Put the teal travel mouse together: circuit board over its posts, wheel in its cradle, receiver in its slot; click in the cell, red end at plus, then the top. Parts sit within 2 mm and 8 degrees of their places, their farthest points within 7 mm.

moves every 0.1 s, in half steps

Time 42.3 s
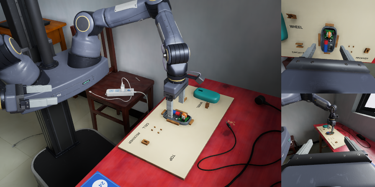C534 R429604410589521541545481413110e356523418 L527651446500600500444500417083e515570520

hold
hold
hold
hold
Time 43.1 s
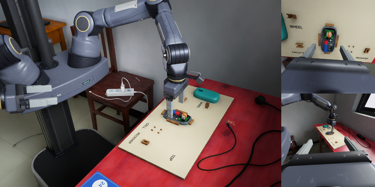C534 R429604410589521541545481413110e356523418 L527651446500600500444500417083e515570520

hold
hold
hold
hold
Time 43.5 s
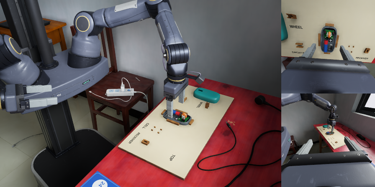C534 R429604410589521541545481413110e356523418 L527651446500600500444500417083e515570520

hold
L509498510
L521496521
L540496538e507504531
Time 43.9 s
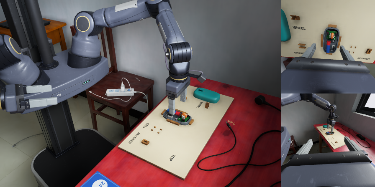C534 R429604410589521541545481413110e356523418 L530650449500600500444500417083e515570522

L557496552500502500500e510510541
L568496564
L573496566500502500500
L574496568500502500500
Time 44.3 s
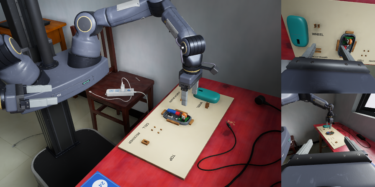C534 R429604410589521541545481413110e356523418 L545650462500600500443500418083e517571531

L574496568500504500500
L574494568
L573496564500502500500
L559502554500502500500
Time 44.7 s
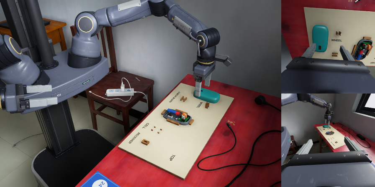C534 R429604410589521541545481413110e356523418 L560649475500600500441500419083e518573538

L543512542
L524520524
L509524508
L501514502
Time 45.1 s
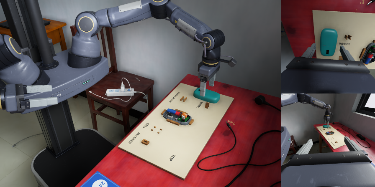C534 R429604410589521541545481413110e356523418 L565654480500600500441500419083e518576540

L498504501
hold
hold
L498498501
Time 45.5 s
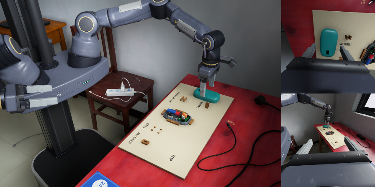C534 R429604410589521541545481413110e356523418 L565654480500600500441500419083e518576540

hold
hold
hold
hold
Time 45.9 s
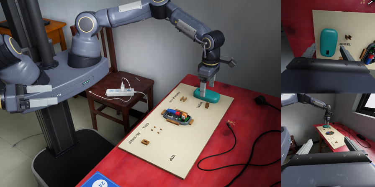C534 R429604410589521541545481413110e356523418 L565654480500600500441500419083e518576540

L498498501
hold
hold
hold
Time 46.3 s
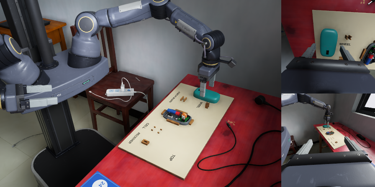C534 R429604410589521541545481413110e356523418 L565654479500600500441500419083e518576540

L498498501
hold
hold
hold
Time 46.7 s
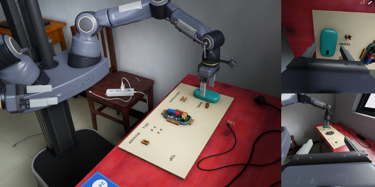C534 R429604410589521541545481413110e356523418 L565654479500600500441500419083e518576540

hold
hold
hold
hold
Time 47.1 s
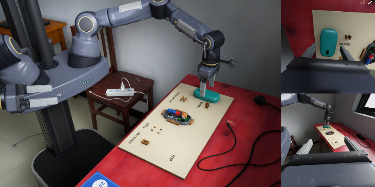C534 R429604410589521541545481413110e356523418 L565654479500600500441500419083e518576540

hold
hold
hold
hold
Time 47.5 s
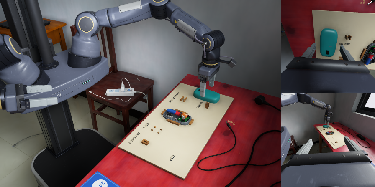C534 R429604410589521541545481413110e356523418 L565654479500600500441500419083e518576540

L498506501
L498514501500502500500
L498522501
L498526501
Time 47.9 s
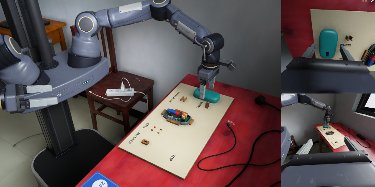C534 R429604410589521541545481413110e356523418 L565658479500600500440500420083e519578539

L498522501
L499516502500500500470
L499508502
hold
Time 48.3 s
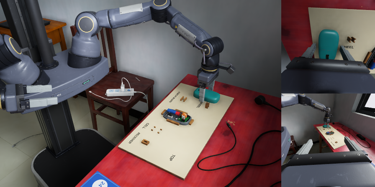C534 R429604410589521541545481413110e356523418 L565661479500600500440500420083e519580539

hold
hold
hold
hold
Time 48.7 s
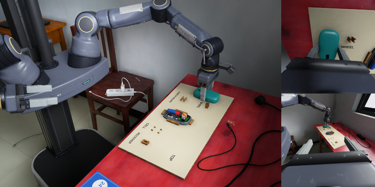C534 R429604410589521541545481413110e356523418 L565661479500600500440500420062e519580539

hold
L500496500
L500484500
L498468501
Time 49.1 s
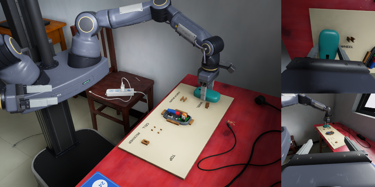C534 R429604410589521541545481413110e356523418 L565659479500600500440500420062e519580539

L496450501
L496442499500504500500
L492452494500516500500
L486472487500530500500
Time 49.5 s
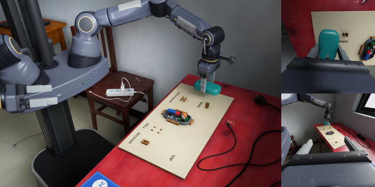C534 R429604410589521541545481413110e356523418 L564649479500600500434500425062e518574540

L480488481500548500500
L475496478500562500500
L470498475500568500500
L468498474500572500500
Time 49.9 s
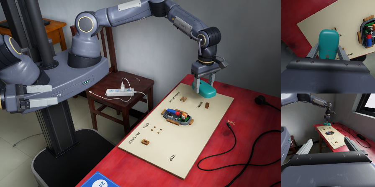C534 R429604410589521541545481413110e356523418 L559648473500600500408500460062e518574539

L467498472500574500500e502512493
L467500472500576500500
L469500473500574500500
L469498471500574500500
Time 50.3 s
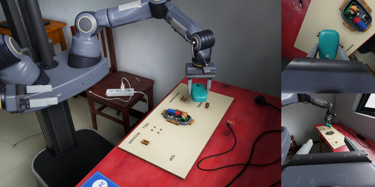C534 R429604410589521541545481413110e356523418 L552649468500600500401500514062e518575537

L469498471501572502500
L469498471501574502500
L468498474500576500500
L468498474500574500500
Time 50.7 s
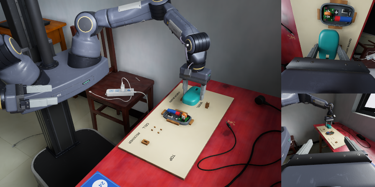C534 R429604410589521541545481413110e356523418 L546649462500600500422500563062e518576534

L469498471500576500500
L469498473500574500500
L469498473500572500500
L469498473500574500500
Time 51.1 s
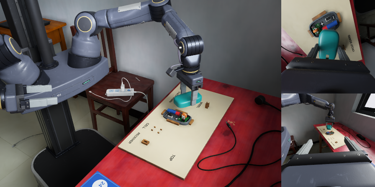C534 R429604410589521541545481413110e356523418 L540648455500600500465500594062e518577530

L469500473500574500500e500512479
L469500473500574500500e500514479
L469498471500574500500e499512475
L469498473502572499500e497508476
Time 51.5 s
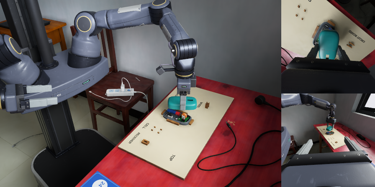C534 R429604410589521541545481413110e356523418 L534649449500600500519500598062e518579526

L473498477500566500500e498510480
L475500478500558500500
L481514485500542500500
L487528491500526500500
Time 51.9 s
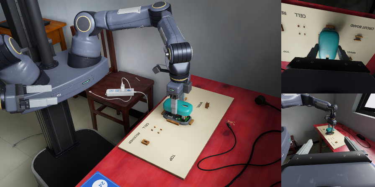C534 R429604410589521541545481413110e356523418 L529651445500600500553500585062e518581522

L495534497500512500500
L498530501500504500500
L499520502
hold
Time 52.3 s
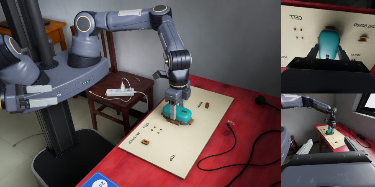C534 R429604410589521541545481413110e356523418 L529656445500600500556500583062e518584521

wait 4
L500502500
L502506499
L502508499
L500508500
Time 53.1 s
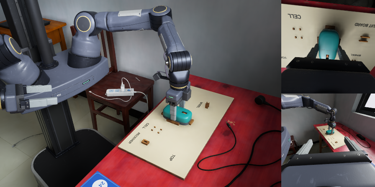C534 R429604410589521541545481413110e356523418 L529657445500600500556500583062e518585521

L498508501
L498510501
L499510502
L499514502
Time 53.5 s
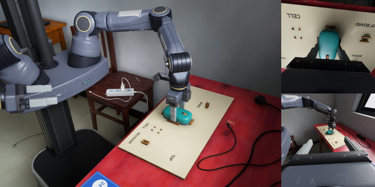C534 R429604410589521541545481413110e356523418 L529658445500600500556500583062e518586521

hold
hold
L499518502
L499522502
L499524502
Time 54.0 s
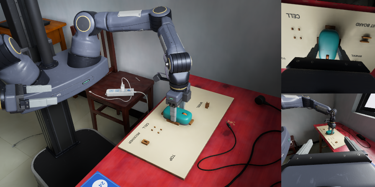C534 R429604410589521541545481413110e356523418 L529659445500600500556500583062e518586521

L498526501
hold
hold
L498518501
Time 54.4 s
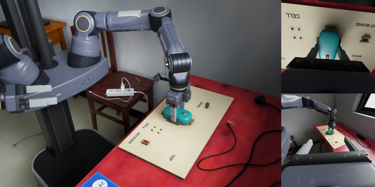C534 R429604410589521541545481413110e356523418 L529659445501600500556500583062e518586521

L498512501
L498504501
L498498501500500500522
hold
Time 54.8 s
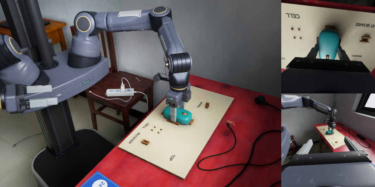C534 R429604410589521541545481413110e356523418 L529659445501600500556499583062e518586521

L498498501
hold
hold
hold
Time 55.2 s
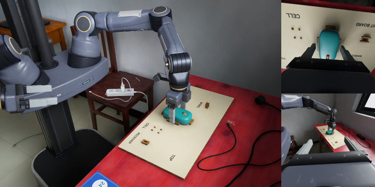C534 R429604410589521541545481413110e356523418 L529659445501600500556499583084e518585521

L499496502
L499486502
L499472502498500501526
L498450501
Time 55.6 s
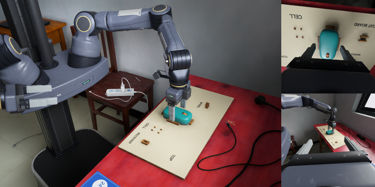C534 R429604410589521541545481413110e356523418 L529655445500600500556500583084e518584521

L501434502500500500500
L498424501
L498422501
L498440501e496478499
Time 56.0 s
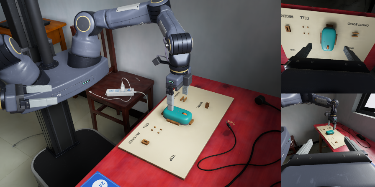C534 R429604410589521541545481413110e356523418 L529640445500600500556500583110e517576522

L499460502
L499480502
hold
hold
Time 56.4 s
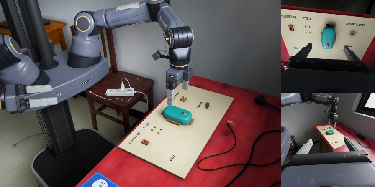C534 R429604410589521541545481413110e356523418 L529636445500600500556500583110e516574522

hold
hold
L501500502
hold
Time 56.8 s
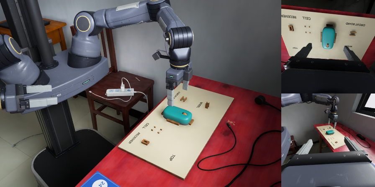C534 R429604410589521541545481413110e356523418 L529636445500600500556500583110e516574522

hold
L499500502
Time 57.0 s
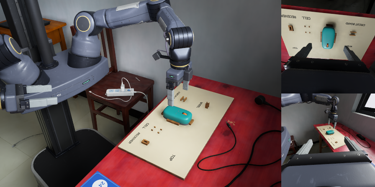C534 R429604410589521541545481413110e356523418 L529636445500600500556500583110e516574522

hold
hold
hold
hold
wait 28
done
